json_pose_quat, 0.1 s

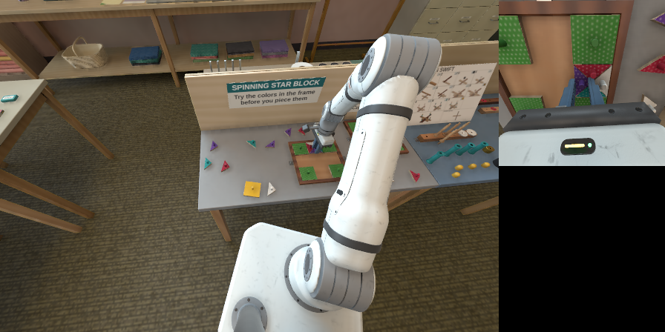R 598 3 29, 0 0 -100, 90 43 0, 22. Base. Camera -9 168 736, 52 14 -84, 25 -97 0
{"arm": {"position": [0.598, 0.003, 0.029], "rotation": [0.000, 0.533, 0.846, -0.001], "gripper": 0.022}, "base": [0.000, 0.000, 0.000]}

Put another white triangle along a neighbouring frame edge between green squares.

{"arm": {"position": [0.598, 0.003, 0.048]}, "base": [0.000, 0.000, 0.001]}
